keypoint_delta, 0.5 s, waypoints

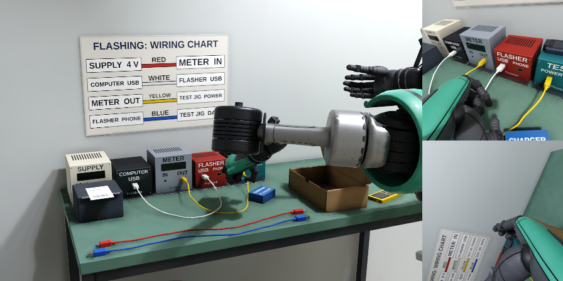R 385 150 1343, -95 -11 28, 22 39 89, 96, tips 15 -12 123, 21 106 124, 4 106 125, -13 107 122, -28 104 102. L 88 465 1346, 12 89 44, 95 3 -32, 9, tips 17 -30 106, 18 -65 108, 7 -44 74, -10 -40 64, -21 -39 58. Base. Camera 527, 0 25 97, 100 0 0

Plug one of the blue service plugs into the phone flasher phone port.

R500500500500500500500500500 L577505392549498449568500477t500500500i500500500m500500500r500500502l500500501
